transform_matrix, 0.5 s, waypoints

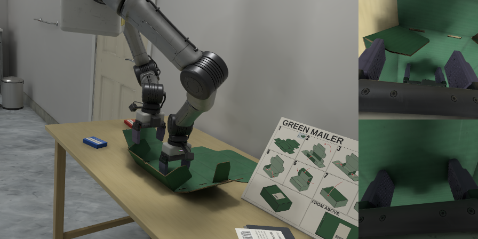R 313 -86 15, 0 0 -100, -86 -51 0, 85. L 213 4 98, 0 0 -100, 86 51 0, 94. Base. Camera 158 -1278 542, 12 96 -27, 99 -9 11
right matrix: 0.512 -0.859 0.000 0.313 -0.859 -0.512 0.001 -0.086 -0.001 -0.001 -1.000 0.015; gripper: 0.085
left matrix: -0.511 0.860 -0.001 0.213 0.860 0.511 0.002 0.004 0.002 0.000 -1.000 0.098; gripper: 0.094
base: 0.000 0.000 0.000

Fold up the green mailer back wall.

right matrix: 0.512 -0.859 0.001 0.314 -0.859 -0.512 0.001 -0.086 -0.001 -0.001 -1.000 0.003
left matrix: -0.510 0.860 0.000 0.244 0.860 0.510 0.003 0.026 0.002 0.002 -1.000 0.131
